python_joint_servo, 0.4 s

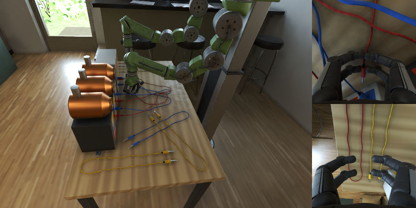R joints 15 4 58 49 123 143 12, 540 -320 97, -1 0 -100, -11 99 0, 33, tips 18 -24 131, 18 25 130, -18 24 131, -18 -25 130. L joints -17 4 35 66 135 128 19, 521 59 8, 3 -2 -100, 67 74 0, 0, tips 17 6 129, 18 -4 130, -18 -12 129, -18 11 129. Torso joints 710. Base. Camera 515 921 672, -14 -74 -66, -99 13 6
right.servo_j([0.258, 0.064, 1.005, 0.854, 2.151, 2.500, 0.216])
right.gripper.move(0.033)
right.move_thumb(0.018, -0.024, 0.131)
right.move_index(0.018, 0.025, 0.130)
right.move_middle(-0.018, 0.024, 0.131)
right.move_ring(-0.018, -0.025, 0.130)
left.servo_j([-0.296, 0.071, 0.606, 1.145, 2.360, 2.234, 0.333])
left.gripper.move(0.000)
left.move_thumb(0.017, 0.006, 0.129)
left.move_index(0.018, -0.004, 0.130)
left.move_middle(-0.018, -0.012, 0.129)
left.move_ring(-0.018, 0.011, 0.129)
torso.move(0.710)
base.move(0.000, 0.000, 0.000)

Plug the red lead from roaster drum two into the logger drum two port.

right.servo_j([0.258, 0.068, 1.000, 0.853, 2.153, 2.497, 0.219])
right.move_middle(-0.018, 0.025, 0.131)
left.servo_j([-0.377, -0.018, 0.780, 1.207, 2.144, 2.516, 0.420])
left.move_thumb(0.018, -0.013, 0.113)
left.move_index(0.018, 0.026, 0.102)
left.move_middle(-0.018, 0.018, 0.106)
left.move_ring(-0.018, -0.018, 0.106)
